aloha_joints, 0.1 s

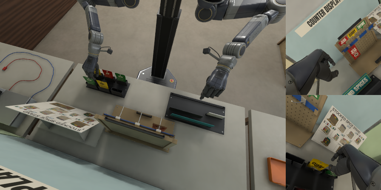R joints 80 78 -104 109 39 -48 55, 497 -331 158, 13 0 -99, 98 -12 13, 5, tips 15 33 124, 15 61 125, 7 44 74, -10 40 66, -22 39 59. L joints 86 99 -98 114 62 -21 37, 515 293 296, 41 -10 -91, -88 23 -42, 9, tips 15 -30 124, 15 -64 126, 6 -44 74, -10 -40 66, -22 -39 60. Torso joints 593. Base. Camera 870 99 874, -42 -13 -90, -29 96 0
[1.503, 1.719, -1.709, 1.997, 1.079, -0.372, 0.644, 0.09, 0.015, -0.030, 0.124, 0.015, -0.064, 0.126, 0.006, -0.044, 0.074, -0.010, -0.040, 0.066, -0.022, -0.039, 0.060, 1.402, 1.361, -1.814, 1.903, 0.683, -0.846, 0.953, 0.05, 0.015, 0.033, 0.124, 0.015, 0.061, 0.125, 0.007, 0.044, 0.074, -0.010, 0.040, 0.066, -0.022, 0.039, 0.059, 0.593, 0.000, 0.000, 0.000]

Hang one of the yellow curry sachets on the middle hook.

[1.502, 1.719, -1.709, 1.996, 1.079, -0.372, 0.644, 0.09, 0.016, -0.031, 0.124, 0.015, -0.064, 0.126, 0.006, -0.044, 0.075, -0.010, -0.041, 0.065, -0.021, -0.039, 0.060, 1.401, 1.328, -1.833, 1.888, 0.645, -0.837, 0.956, 0.05, 0.015, 0.033, 0.124, 0.015, 0.061, 0.125, 0.006, 0.044, 0.074, -0.010, 0.040, 0.066, -0.021, 0.039, 0.060, 0.593, 0.000, 0.000, 0.000]
